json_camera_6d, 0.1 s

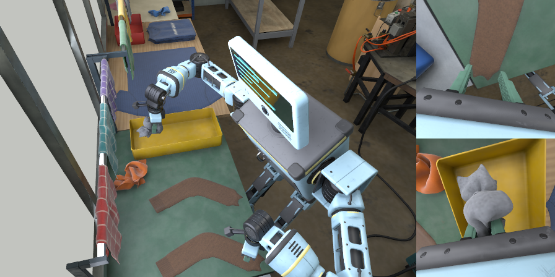R -259 -47 1330, -18 68 71, -25 -73 64, 17. L 147 399 989, -2 67 75, 37 -69 62, 53. Base. Camera 1086, 2 -66 -75
{"right": {"position": [-0.259, -0.047, 1.330], "rotation": [-0.952, 0.060, -0.300, -0.247, -0.728, 0.639], "gripper": 0.017}, "left": {"position": [0.147, 0.399, 0.989], "rotation": [-0.929, -0.287, 0.233, 0.369, -0.688, 0.625], "gripper": 0.053}, "base": [0.000, 0.000, 0.000]}

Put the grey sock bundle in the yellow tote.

{"right": {"position": [-0.272, -0.059, 1.362], "rotation": [-0.956, 0.035, -0.290, -0.222, -0.733, 0.643], "gripper": 0.009}, "left": {"position": [0.146, 0.399, 0.989], "rotation": [-0.929, -0.287, 0.233, 0.369, -0.688, 0.625], "gripper": 0.053}, "base": [0.000, 0.000, 0.000]}
